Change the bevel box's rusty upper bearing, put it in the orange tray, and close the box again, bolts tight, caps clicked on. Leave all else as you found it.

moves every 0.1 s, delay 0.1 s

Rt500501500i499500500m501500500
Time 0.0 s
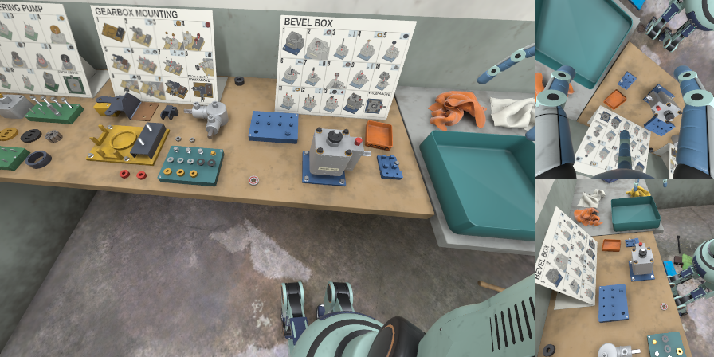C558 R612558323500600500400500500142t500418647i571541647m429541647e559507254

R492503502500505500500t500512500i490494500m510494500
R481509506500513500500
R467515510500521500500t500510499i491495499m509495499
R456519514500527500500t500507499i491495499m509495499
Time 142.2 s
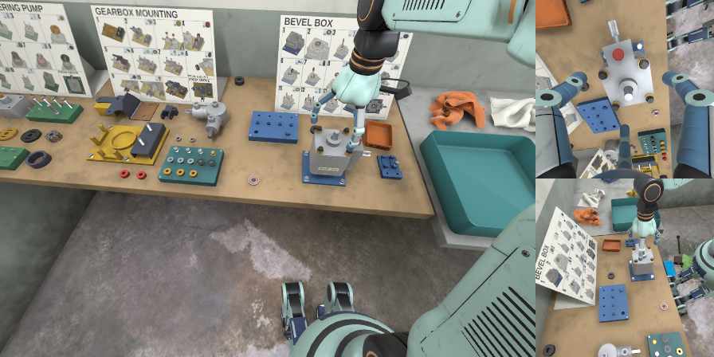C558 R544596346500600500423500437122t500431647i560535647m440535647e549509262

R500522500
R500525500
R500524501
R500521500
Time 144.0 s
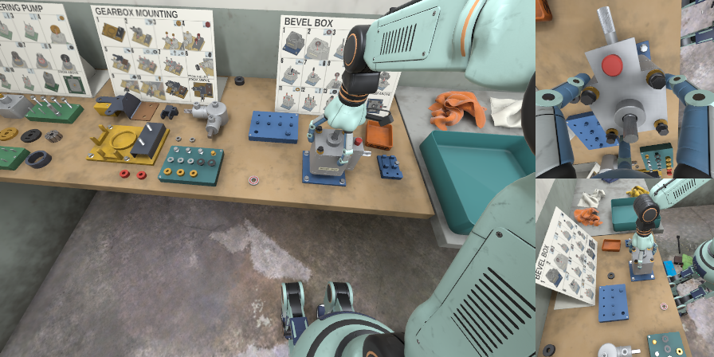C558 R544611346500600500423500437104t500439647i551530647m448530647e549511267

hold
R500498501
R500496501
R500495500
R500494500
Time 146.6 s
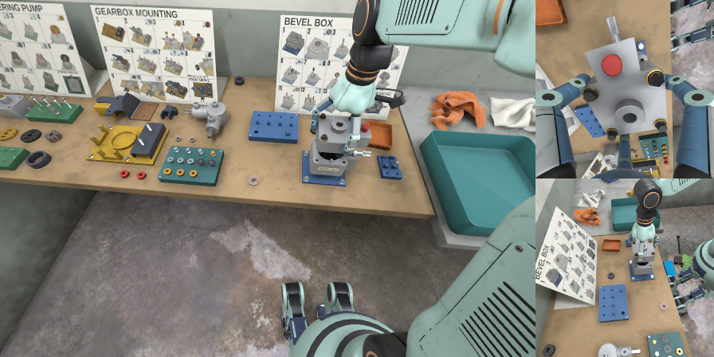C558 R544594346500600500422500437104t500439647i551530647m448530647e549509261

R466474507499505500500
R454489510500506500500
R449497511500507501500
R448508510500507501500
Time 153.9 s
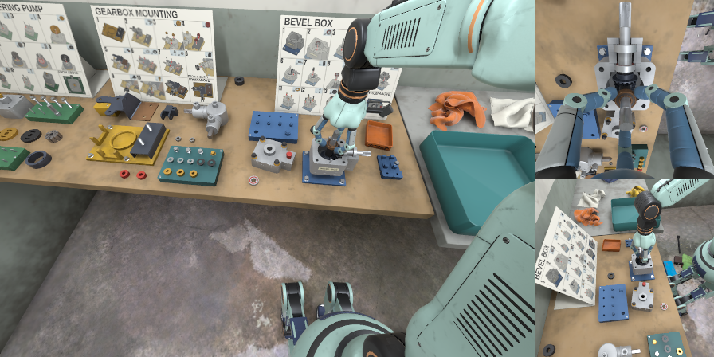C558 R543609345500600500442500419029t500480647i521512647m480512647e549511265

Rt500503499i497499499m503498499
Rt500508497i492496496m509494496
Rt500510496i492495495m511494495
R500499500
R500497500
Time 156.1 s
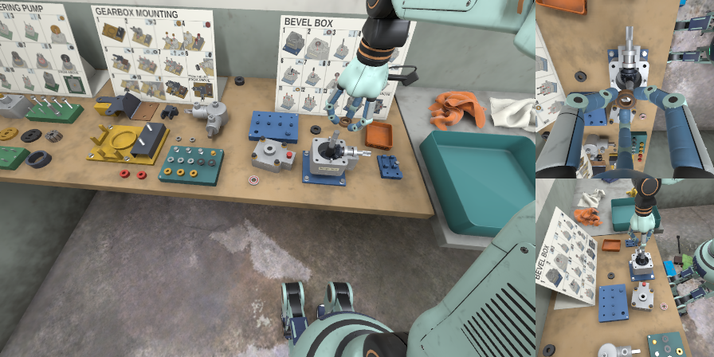C558 R551592350499600500440499420027t500481647i519511646m481511646e551511266

R549525532500505499500t500508497i492495497m510495496
R550529532501505499500t500509496i490494496m512494495
R549530532501504500500t500510495i489493495m513493494
R549530532501504500500t500510495i487493494m513492494
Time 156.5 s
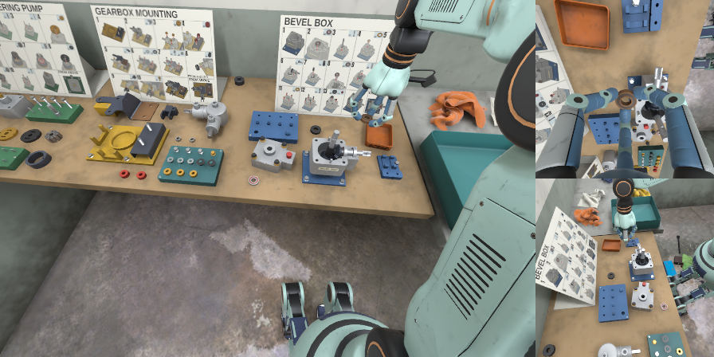C558 R572603363499600499435499424026t500481646i520511646m482512646e559521282

R548533531501504499500
R544533528501504499500
R534528522501504499500
R524521515501503499500
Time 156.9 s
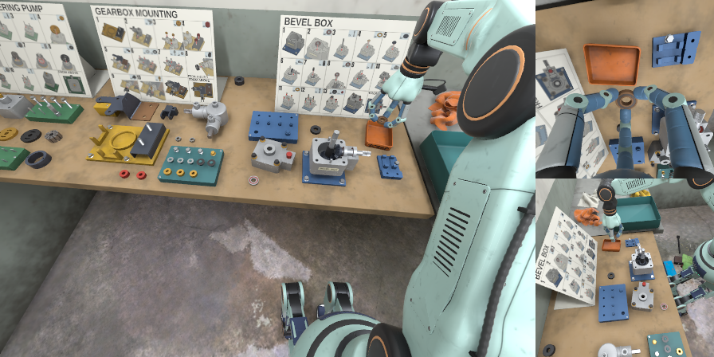C558 R592616376499600499431499428026t500481646i520511646m482512646e568536296

R512511508
hold
hold
R499500500
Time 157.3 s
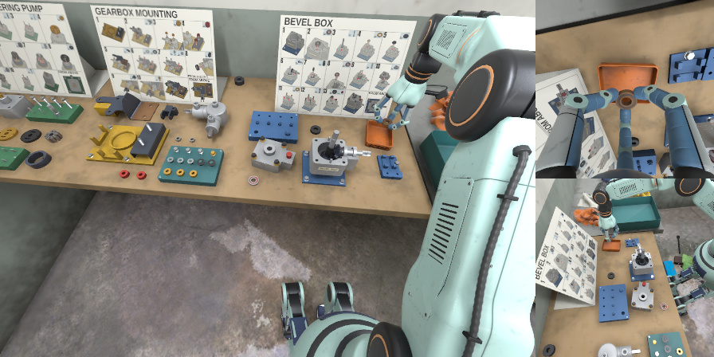C558 R597621379500600500429500429026t500481646i520511646m482512646e570539298

R500502500
R501511498500501500500
R501521496500502500500
R501527497
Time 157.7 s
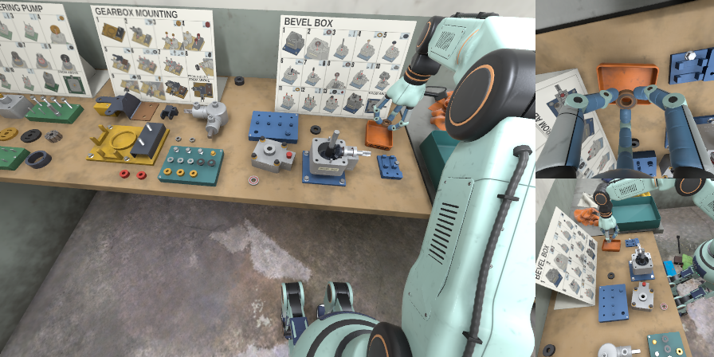C558 R597624378500600500429500430026t500481646i520511646m482512646e570539298

R501528498
R501523499
R500515499
Ri486494494m512491494
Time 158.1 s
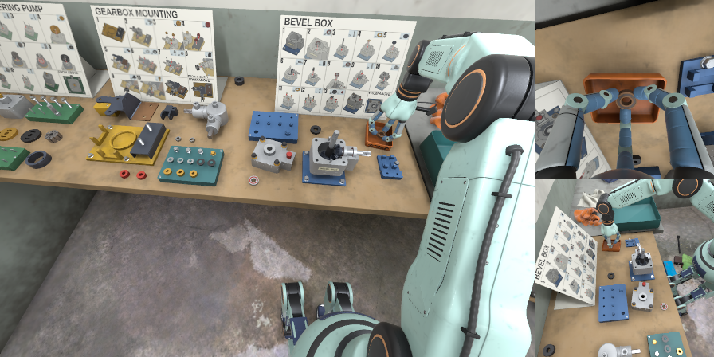C558 R597634377500600500428500431026t500481646i520511646m482512646e570541300

R500502500
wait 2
R500501501t500505498i493497497m506496497
R500500501t500499500i500499500m501500500
R499499501t500498500i502501500m498501500
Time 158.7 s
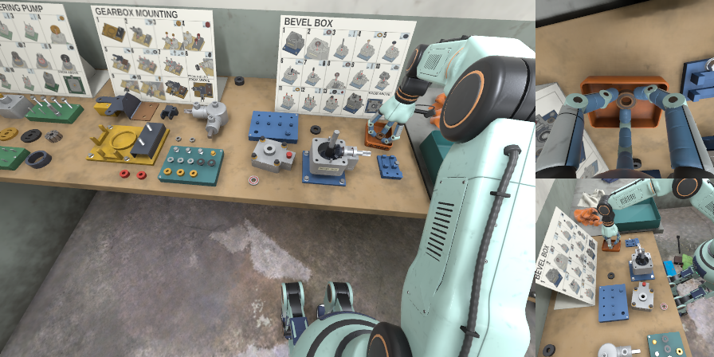C558 R598635377500600500428500430027t500480646i520512646m481512646e571542300

R499497500t500496500i503502500m496502500
R500487500t500492500i506504500m493503500
R499475499t500492500i506504500m493503500
R491465496i502501500m496501500
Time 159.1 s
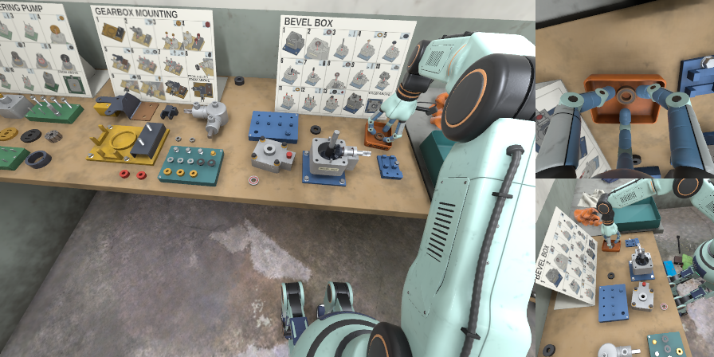C558 R597630377500600500428500431041t500472646i526515646m475515646e570539298

R482460492
R473460489
R467462486
R463470485
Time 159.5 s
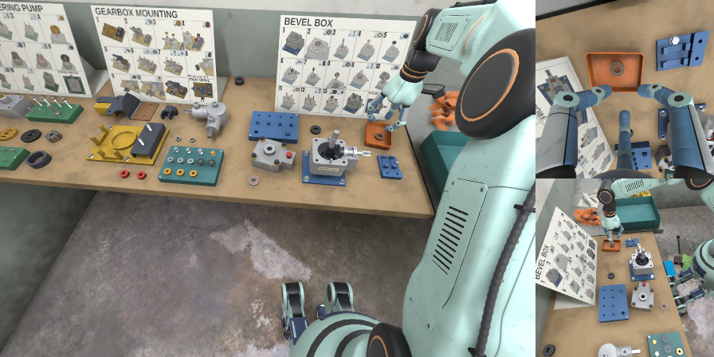C558 R586613373500600501428501431043t500470646i526515646m474515646e564529291

R462476484
R468483487
R477489491
R489496496
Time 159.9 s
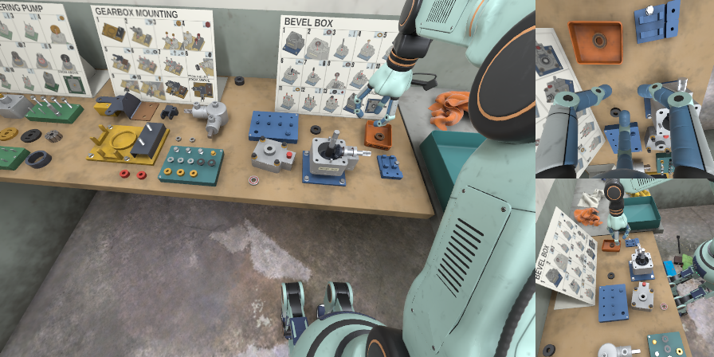C558 R573605367500600500428501431043t500470646i526515646m474515646e558522283

R497499499
R500500500
hold
Rt500499501i501501501m500500501
Rt500492503i507504503m494504503
Rt500476505i521512505m479512505
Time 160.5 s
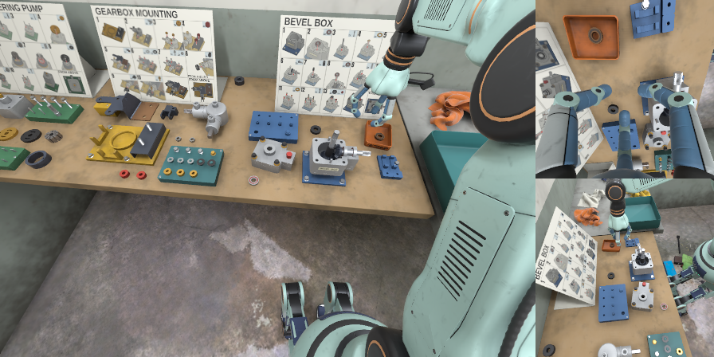C558 R572604367500600500428500431048t500468648i528516647m472516647e557522283

Rt500462502i535520502m465520502
Rt500462498i536521497m464521497
Rt500472495i525515495m475515495
hold
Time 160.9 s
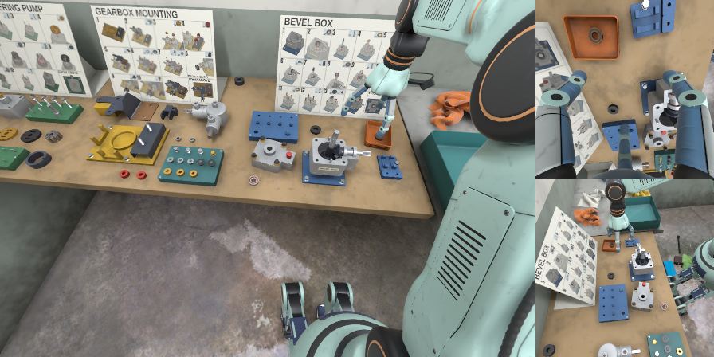C558 R572604367500600500428500430137t500424648i566538648m434538648e557522283

hold
hold
hold
R491490496500497500500t500506501i495497500m505497500
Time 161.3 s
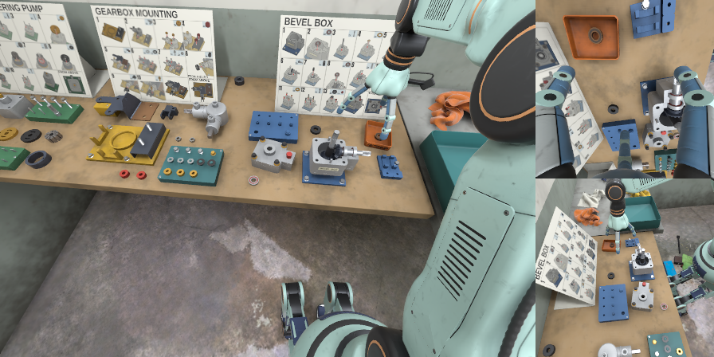C558 R572604367500600500428500430142t500418646i571541647m429541647e557522283

R480478492500493500500t500514500i490494500m510494500
R467469486500490500500i490494500m510494500
R458468482500489500500t500509499i491494499m509495499
R451477479500488500500t500505500i491494500m509495500
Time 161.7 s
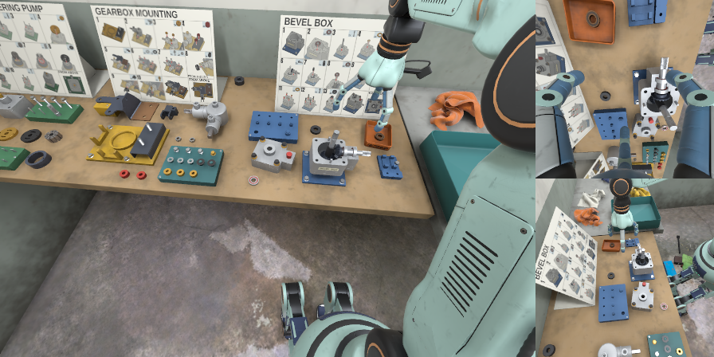C558 R559593362500600501438501422119t500432646i559534647m441534647e553516275

R446489478499487500500t500504500i490494500m509494500
R442496477499487501500t500505500i489494500m510494500
R442499477499488501500t500507500i490494500m510494500
R443501477500488501500t500508500i490494500m510495500
